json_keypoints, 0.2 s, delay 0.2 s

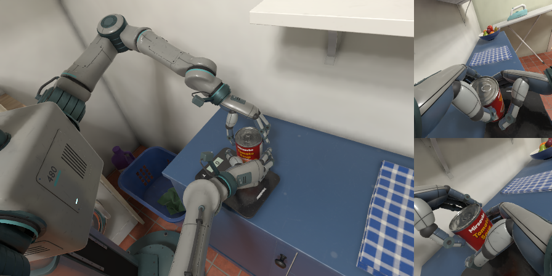R 558 52 97, 25 89 -38, 96 -27 -1, 93, tips 14 -12 121, 21 105 118, 3 105 123, -12 103 120, -28 99 100. L 558 63 138, -2 -36 -93, -93 35 -11, 72, tips 15 -8 123, 21 -99 120, 3 -90 123, -12 -91 120, -28 -92 103. Camera 443 -340 600, 1 70 -72, 97 -17 -15
{"right": {"points": [528.2, -54.5, 143.3, 503.7, 67.7, 97.9, 612.5, 36.7, 96.6], "thumb": [14.5, -11.7, 121.3], "index": [21.4, 105.0, 118.5], "middle": [3.4, 104.6, 122.8], "ring": [-12.3, 102.9, 119.9], "little": [-28.0, 99.1, 99.8]}, "left": {"points": [560.4, 105.5, 250.0, 515.1, 78.6, 132.9, 600.2, 46.6, 143.1], "thumb": [14.6, -8.1, 122.7], "index": [21.0, -99.2, 120.4], "middle": [3.0, -90.2, 122.8], "ring": [-12.3, -90.8, 119.6], "little": [-27.9, -91.7, 103.3]}}

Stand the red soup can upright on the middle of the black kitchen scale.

{"right": {"points": [514.0, -121.3, 147.9, 489.5, 0.9, 102.6, 598.3, -30.0, 101.4], "thumb": [15.1, -10.3, 121.9], "index": [21.7, 104.1, 119.0], "middle": [3.5, 105.4, 123.0], "ring": [-12.9, 105.3, 119.7], "little": [-28.0, 101.1, 98.8]}, "left": {"points": [555.9, 102.6, 252.3, 518.6, 72.0, 136.0, 590.1, 47.2, 144.6], "thumb": [18.1, -49.0, 111.4], "index": [20.2, -79.4, 123.5], "middle": [3.8, -75.8, 121.1], "ring": [-12.4, -90.6, 119.6], "little": [-28.0, -91.7, 103.5]}}
